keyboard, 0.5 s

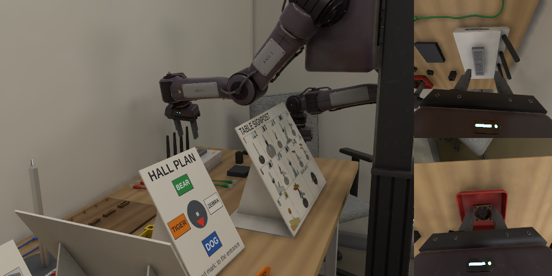R 328 461 1537, 0 100 0, 92 0 -39, 39. L -79 345 1488, 14 93 34, -88 -4 48, 53. Base. Camera 484, -1 24 97, 100 3 0

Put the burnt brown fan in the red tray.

R> f5 z14 L> a53 r65 s23 k3 e3 j7
